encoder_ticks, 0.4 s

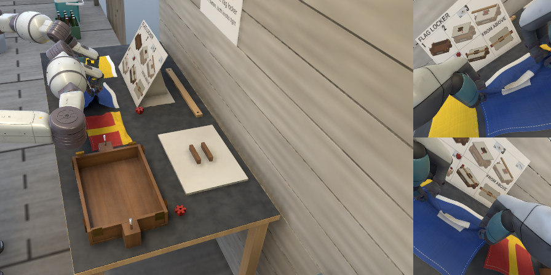R joints 121 20 -81 112 -129 99 -93, 701 117 68, 1 -1 -100, 100 -2 1, 0, tips 19 48 151, 25 66 153, 9 55 78. L joints 116 68 -74 121 60 -74 54, 716 296 66, 1 0 -100, -100 2 -1, 0, tips 21 -44 152, 30 -61 153, 9 -56 79. Torso joints 283. Base. Camera 551 -1469 1050, 33 71 -62, 93 -37 7
3427,2271,1126,3317,576,3169,986,0,19,48,151,25,66,153,9,55,78,3363,2827,1206,3430,2736,1204,2657,0,21,-44,152,30,-61,153,9,-56,79,283,0,0,2048

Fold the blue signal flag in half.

3436,2268,1133,3315,588,3177,982,0,23,63,146,28,51,147,9,55,79,3372,2825,1216,3428,2749,1190,2652,0,23,-62,146,29,-45,146,9,-56,79,282,0,0,2048
